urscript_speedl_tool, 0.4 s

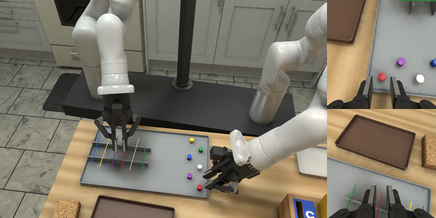R -120 629 439, 6 74 -68, -98 -8 -17, 14. L 133 686 361, -61 79 1, 2 1 100, 24. Camera 1554, 0 74 67, 100 0 0

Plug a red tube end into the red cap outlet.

speedl(in_tool([-0.089, -0.010, 0.049, -0.22, -0.21, 0.52]), a=5) # right
rq_move(213) # right
speedl(in_tool([-0.005, 0.000, 0.006, 0.00, 0.00, 0.00]), a=5) # left
rq_move(183) # left
